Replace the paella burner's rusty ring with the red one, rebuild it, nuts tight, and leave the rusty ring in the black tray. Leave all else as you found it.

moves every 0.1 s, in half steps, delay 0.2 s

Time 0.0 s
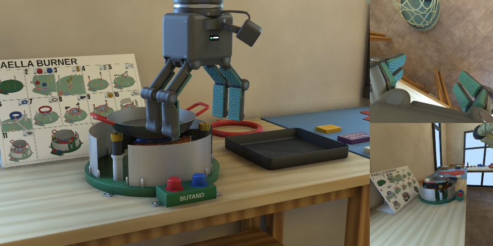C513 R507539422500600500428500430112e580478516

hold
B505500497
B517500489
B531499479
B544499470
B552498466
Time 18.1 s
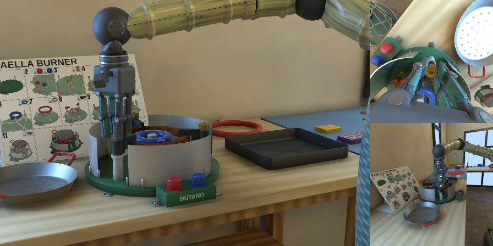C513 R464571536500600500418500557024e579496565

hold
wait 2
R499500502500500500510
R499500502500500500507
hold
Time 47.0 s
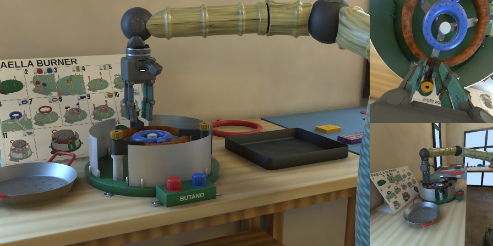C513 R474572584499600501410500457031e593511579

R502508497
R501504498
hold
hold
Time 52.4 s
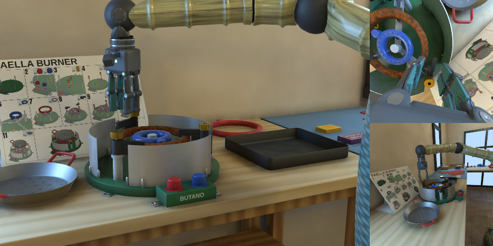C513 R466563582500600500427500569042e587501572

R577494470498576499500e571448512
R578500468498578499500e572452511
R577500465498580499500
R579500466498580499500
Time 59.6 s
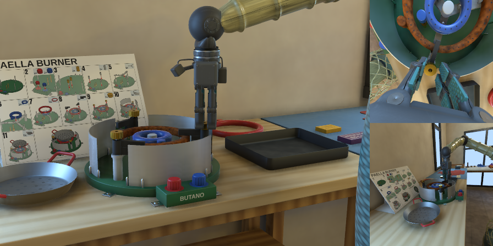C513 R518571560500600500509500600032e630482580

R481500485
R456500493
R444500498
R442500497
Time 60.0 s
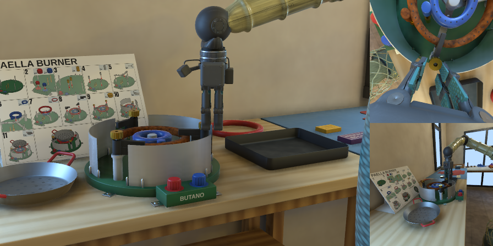C513 R517571559500600500509500600032e631481579

R460500505
R485500514
R515500513
R541498505
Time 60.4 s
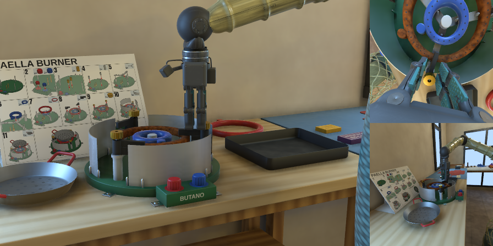C513 R510571560501600500509500600031e623482578

R556498499
R558498498
R540500490
R513500485
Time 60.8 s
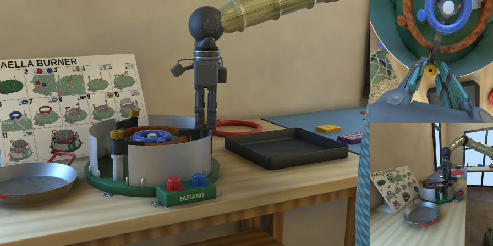C513 R519571560500600500508500600031e633482580

R481500485
R456500493
R444500498
R442500497
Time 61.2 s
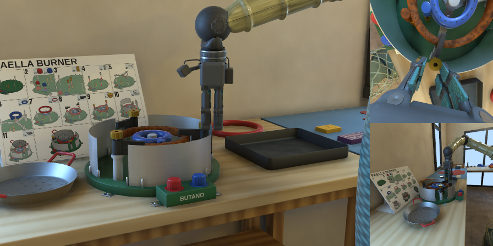C513 R519571559500600500509500600032e633481580

R461500508
R485500514
R517500514
R543498506
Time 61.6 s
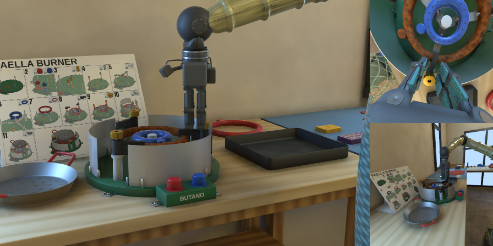C513 R509571560501600500509500600031e623482578

R556498499e553502512
R557500497
R538500489
R514500483
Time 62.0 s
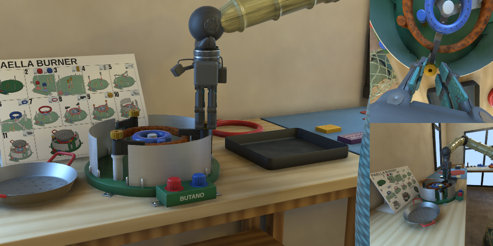C513 R518571560500600500509500600032e630482580

R481500485
R457500494
R444500498
R442500497
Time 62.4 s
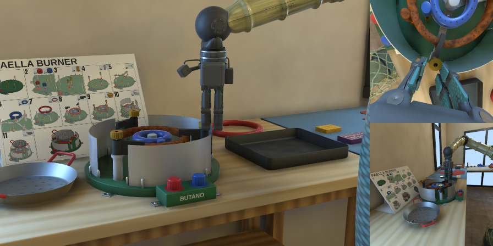C513 R519571559500600500509500600032e633482580

R458500497
hold
hold
hold
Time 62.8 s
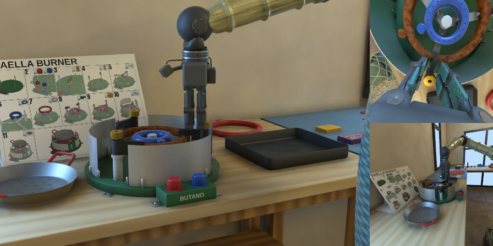C513 R509571560501600501509499600032e623482579

R500500504
R506500515
R524500514
R545500505
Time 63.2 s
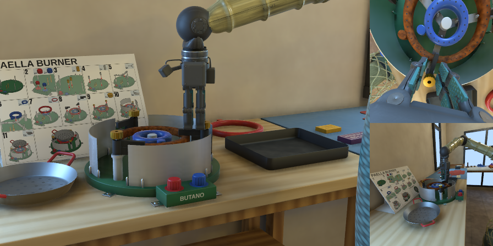C513 R509571560500600501508499600031e623483579

R556498499
R555498496
R534500489
R508500482
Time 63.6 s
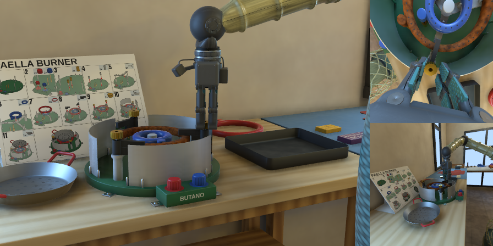C513 R520571560500600500508500600031e633482580

R476500486
R453500494
R442500497
R445500499
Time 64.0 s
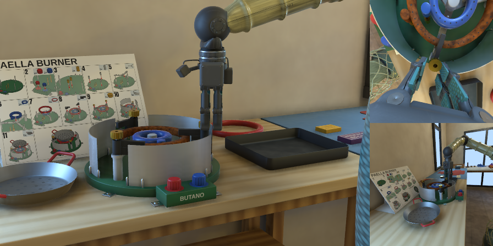C513 R518571559500600500509500600032e633481580

R466500508
R491500516
R523498513
R545498502
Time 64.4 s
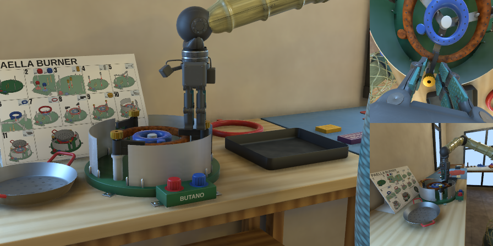C513 R509571560501600500509500600031e623483579

R556498499
R554500498
R532500488
R505500482
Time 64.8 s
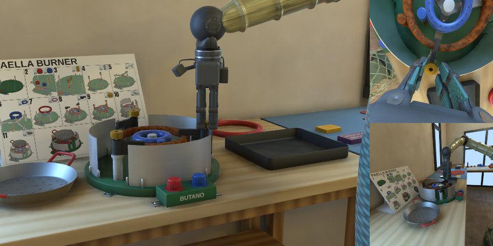C513 R520571560500600500508500600031e634482580

R475500484
R453500494
R443500500
R443500500
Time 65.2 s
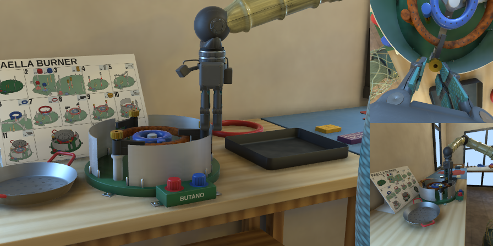C513 R518571559500600500509500600032e632481580

R451504505
R461508508
R473514508
R484516505
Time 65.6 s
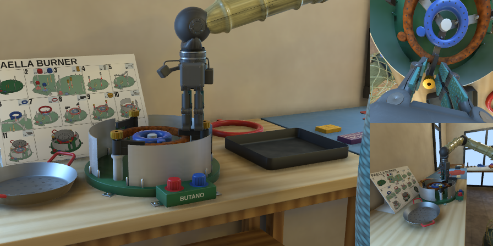C513 R507572560501600500509500600031e622483578

R493514501
R498508499
hold
hold
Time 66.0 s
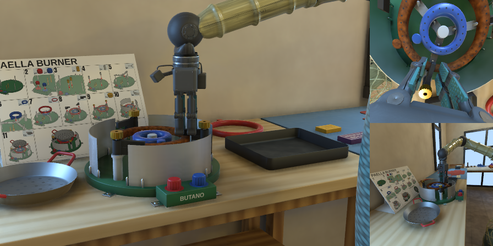C513 R504575561500600500509500600031e618485578

hold
R498500499500500500469
hold
hold
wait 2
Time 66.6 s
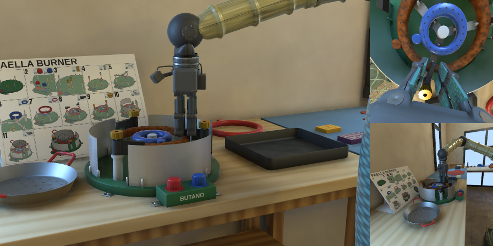C513 R504575561500600500509500600019e618485578

hold
R501496498
R501490498
R500486500
R500486500
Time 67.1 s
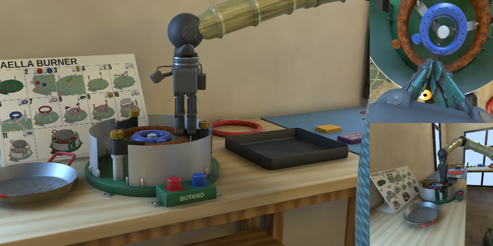C513 R504575561500600500509500600009e618485578

R500490500
hold
hold
hold
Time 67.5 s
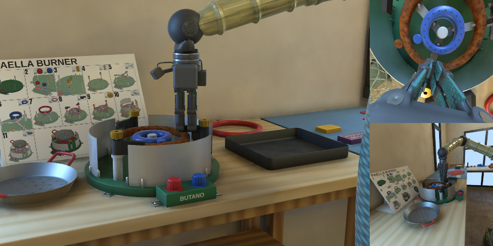C513 R504572561500600500509500600009e618484578

R501498503500510500500
R501498507500520500500
R503498511500530500500
R502498513500536500500
